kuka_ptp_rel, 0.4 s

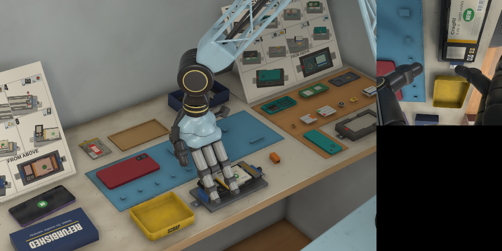R joints 22 32 41 123 -36 37 -130, 581 108 918, 0 0 -100, -99 11 0, 60, tips 0 -43 167, 30 118 163, 0 40 169, -30 122 159. Torso joints 496. Camera -302 940 1872, 61 -56 -56, -67 -74 1

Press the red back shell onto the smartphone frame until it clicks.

PTP_REL {A1 -5.48, A2 7.30, A3 -1.05, A4 -13.56, A5 -0.33, A6 7.11, A7 -0.35}
GRIP(60.5)
SET_index({index_x 0.0, index_y 2.0, index_z -1.7})
